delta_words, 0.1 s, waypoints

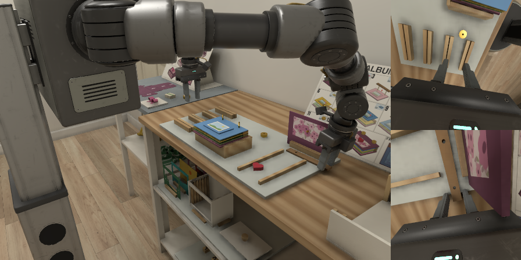R 359 485 786, -12 98 18, 84 0 55, 32. L -32 379 1149, 0 100 0, -84 0 -54, 36. Base. Camera 512, -2 41 91, 100 5 0

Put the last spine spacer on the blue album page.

R right 0 close 32 L left 1 away 1 tipaway 0 B500500500
